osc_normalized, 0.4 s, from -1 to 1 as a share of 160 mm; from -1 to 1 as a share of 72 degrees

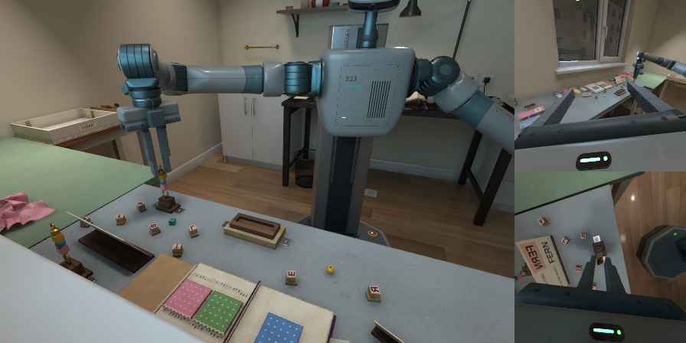R 490 -598 901, 0 0 -100, -71 70 0, 21. L 541 299 1092, 42 -91 -7, -88 -42 22, 128. Base. Camera 1091 -286 1192, -89 -9 -44, -9 100 -3

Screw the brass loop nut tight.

[0.000, -0.005, -0.004, 0.001, 0.005, 0.641, 0.67, 0.000, 0.000, 0.000, 0.000, 0.000, 0.000, -1.00, 0.000, 0.000, 0.000]
